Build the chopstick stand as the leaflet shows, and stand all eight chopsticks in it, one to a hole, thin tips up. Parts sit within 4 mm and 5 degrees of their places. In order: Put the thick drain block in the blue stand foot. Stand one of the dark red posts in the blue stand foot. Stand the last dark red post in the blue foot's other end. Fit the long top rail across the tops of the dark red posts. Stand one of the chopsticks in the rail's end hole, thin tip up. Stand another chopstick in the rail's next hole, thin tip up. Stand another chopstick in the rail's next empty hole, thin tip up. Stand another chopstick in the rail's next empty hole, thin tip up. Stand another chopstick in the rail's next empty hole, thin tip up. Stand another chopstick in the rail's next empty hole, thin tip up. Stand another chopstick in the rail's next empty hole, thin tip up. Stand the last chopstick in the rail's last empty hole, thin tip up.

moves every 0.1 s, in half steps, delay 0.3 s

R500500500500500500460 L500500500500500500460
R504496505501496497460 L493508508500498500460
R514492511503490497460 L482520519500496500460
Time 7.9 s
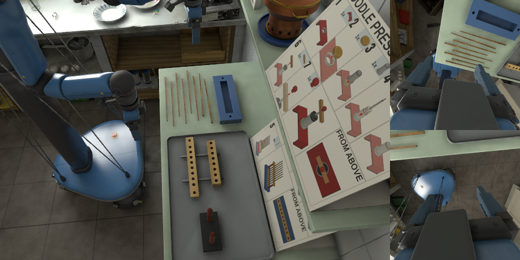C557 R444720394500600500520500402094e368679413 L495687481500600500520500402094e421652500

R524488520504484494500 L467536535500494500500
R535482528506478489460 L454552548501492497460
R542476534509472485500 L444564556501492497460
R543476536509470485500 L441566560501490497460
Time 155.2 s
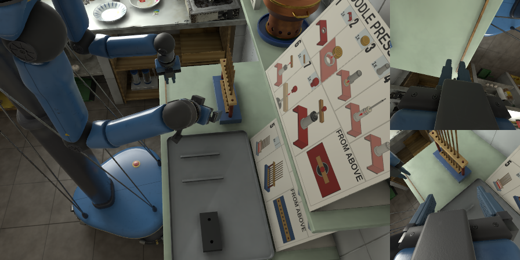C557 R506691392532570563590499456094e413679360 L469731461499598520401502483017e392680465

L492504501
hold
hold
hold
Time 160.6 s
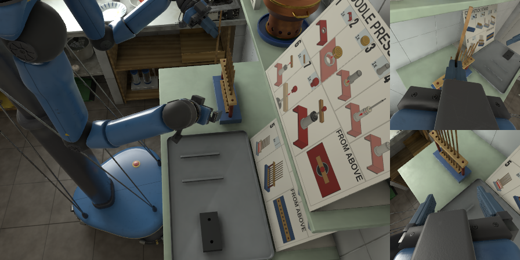C557 R506691392532570563590499456094e413679360 L520675467571538440435500424004e409679469

L508514499
L500514500
L498510500
L498506500
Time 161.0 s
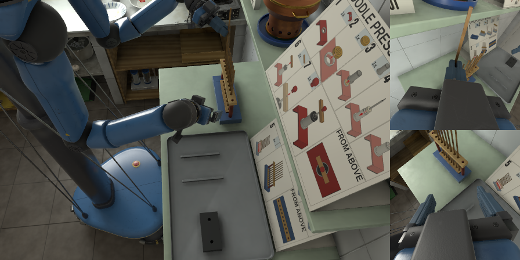C557 R506691392532570563590499455094e413679360 L527675467572534440436500423004e415678471

hold
hold
hold
L500500500
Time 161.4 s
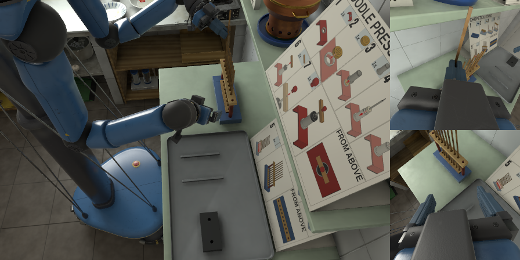C557 R506691392532570563590499456094e413679360 L527677467573534440436500423004e414678471

L500504498
L500506498
L498506500
L500506500
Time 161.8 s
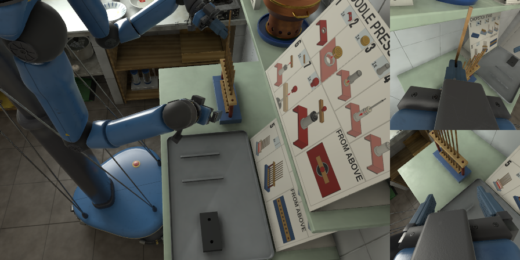C557 R506691392532570563590499456094e413679360 L527678467573534440436500423004e414678471

L500506500
hold
hold
hold
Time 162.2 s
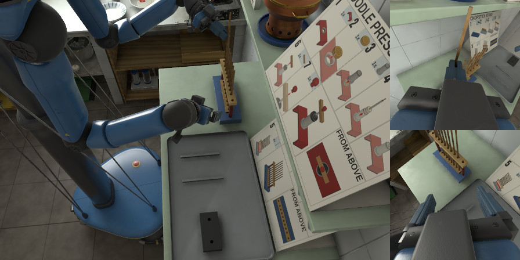C557 R506691392532570563590499456094e413679360 L527679467573534440436500423004e414679471

L500518500
L500536500
L500550500
L500558502
L498560502
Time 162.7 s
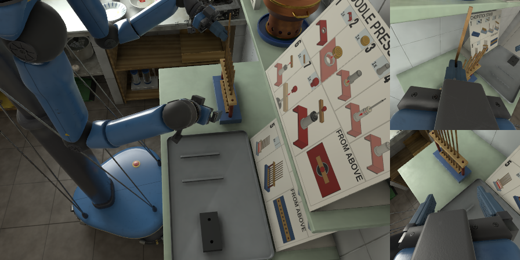C557 R506691392532570563590499456094e413679360 L527681467572534440436500423004e413679471

L498558500
L500548500
L500534500
L500520500
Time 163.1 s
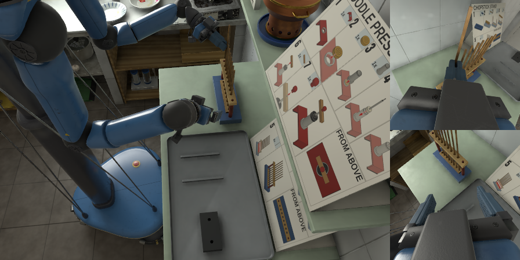C557 R506691392532570563590499456094e413679360 L527693467572534440436500423004e412679470

L498512500
L498508500
L500506500
L500504500
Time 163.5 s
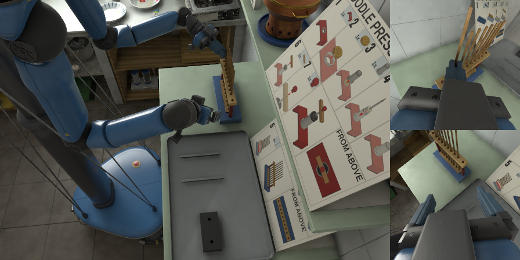C557 R506691392532570563590499456094e413679360 L527701467573534440436500423004e412679470

hold
hold
hold
L500512500
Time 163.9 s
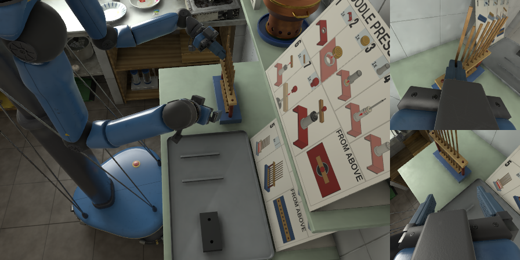C557 R506691392532570563590499456094e413679360 L527703467573534440436500423004e412679470

L500524500
L500528500
L500524500500500500510
L500514500
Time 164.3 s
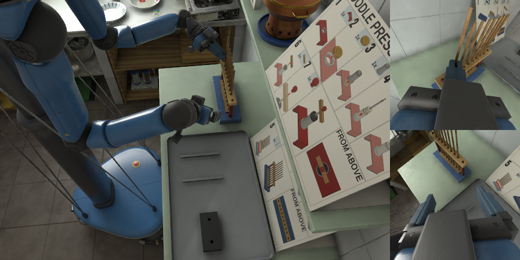C557 R506691392532570563590499456094e413679360 L527705467572534440436500423004e412679470

hold
hold
hold
hold
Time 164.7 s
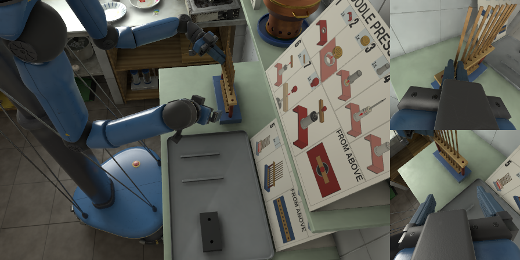C557 R506691392532570563590499456094e413679360 L527709467573534440436500423009e412679470

hold
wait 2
L484498512
L465496522
L443492523
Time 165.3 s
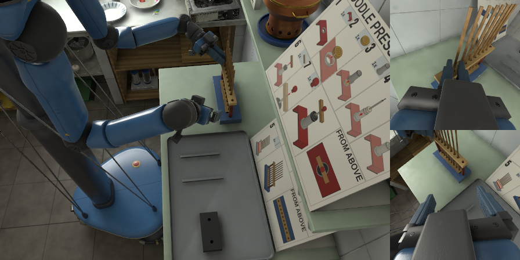C557 R506691392532570563590499456094e413679360 L527709467573534440436500423014e412679470

L427488521
L422486512
L427486504
L443490501
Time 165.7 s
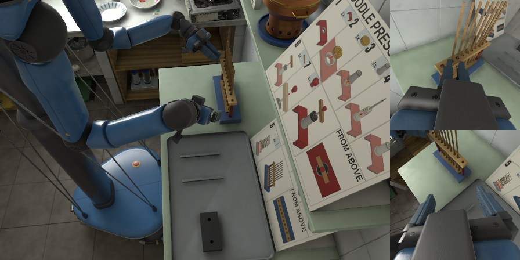C557 R506691392532570563590499456094e413679360 L518708472573534440436500423014e407680469

L464494499
L484498500
hold
hold
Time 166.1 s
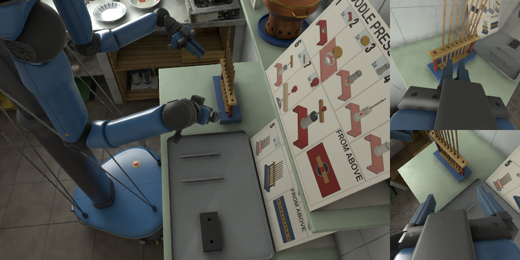C557 R506690392532570564590499456094e413679360 L503706473573534441437500423014e396680462

hold
hold
hold
hold
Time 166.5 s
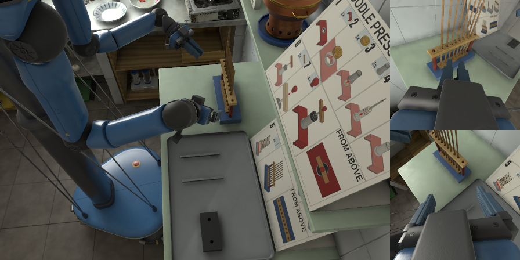C557 R506691392532570563590499456094e413679360 L502706473573534440436500423014e395680461

hold
hold
hold
hold
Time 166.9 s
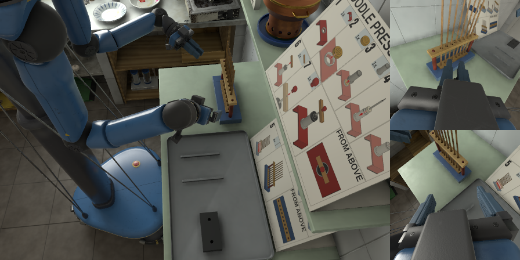C557 R506691392532570563590499456094e413679360 L502705473573534440436500423014e395680461

hold
hold
hold
hold
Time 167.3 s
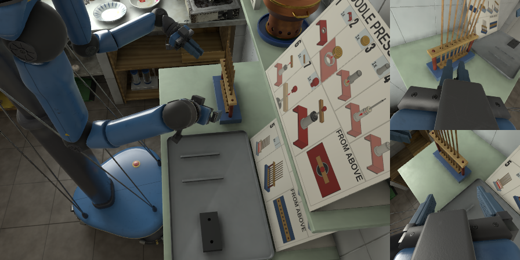C557 R506691392532570563590499456094e413679360 L502706473573534440436500423014e395680461

done
